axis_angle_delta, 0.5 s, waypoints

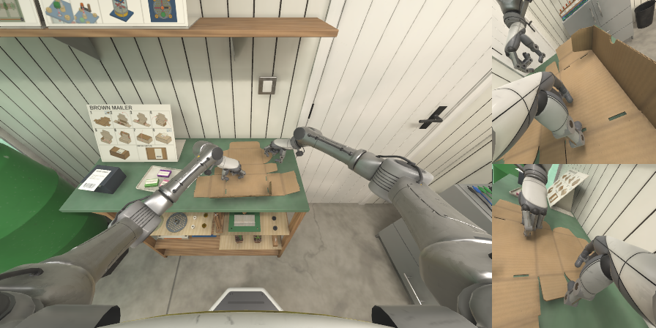R 743 -138 55, -2 22 -98, 54 83 17, 19, tips 16 29 121, 17 81 124, 6 47 81, -11 44 72. L 648 65 7, 1 0 -100, -17 99 0, 27, tips 15 -22 122, 17 -82 124, 6 -47 80, -11 -44 71. Base. Head 0 48. Camera 131 1 695, 67 0 -74, 0 -100 0

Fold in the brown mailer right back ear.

right position: 0.0 0.0 -4.0; rotation: 0.65 0.68 -0.33 0.3; gripper: 2.6; thumb: -0.1 -0.8 0.2; index: 0.0 0.1 -0.1; middle: 0.0 0.0 0.0; ring: 0.0 0.0 0.0
left position: -0.3 0.1 -1.5; rotation: 0.89 0.44 0.15 1.4; gripper: 3.3; thumb: 0.0 0.1 0.0; index: -0.2 -1.0 0.4; middle: 0.0 0.0 0.0; ring: 0.0 0.0 0.0
base: 0.0 -0.1 0.0
